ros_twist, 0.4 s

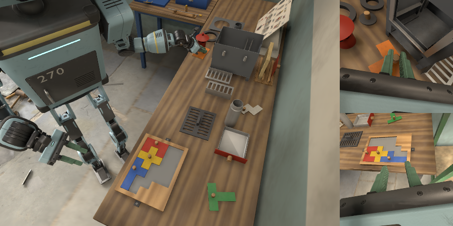R 374 -109 215, 57 58 -59, 71 -70 0, 37. L 76 790 94, 25 77 -59, 95 -32 -2, 15. Base. Camera 836 -54 940, -47 36 -80, 60 80 0

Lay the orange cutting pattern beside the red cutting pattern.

right_twist: {linear: {x: 0.000, y: 0.000, z: 0.000}, angular: {x: 0.00, y: 0.00, z: 0.00}}
right_gripper: {position: 0.037}
left_twist: {linear: {x: 0.003, y: 0.003, z: 0.222}, angular: {x: 0.00, y: 0.00, z: 0.00}}
left_gripper: {position: 0.000}
cmd_vel: {linear: {x: 0.000, y: 0.000}, angular: {z: 0.000}}
